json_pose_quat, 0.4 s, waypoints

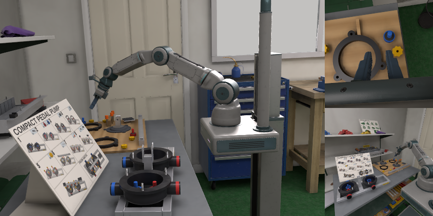R 772 -335 985, 55 -2 -83, -3 -100 0, 24. Base. Camera 452 1627 1399, -5 -97 -22, -100 6 -4
{"arm": {"position": [0.772, -0.335, 0.985], "rotation": [0.004, 0.958, -0.017, 0.287], "gripper": 0.024}, "base": [0.000, 0.000, 0.000]}

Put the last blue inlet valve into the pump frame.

{"arm": {"position": [0.782, -0.365, 0.959], "rotation": [0.006, 0.955, -0.024, 0.296]}}
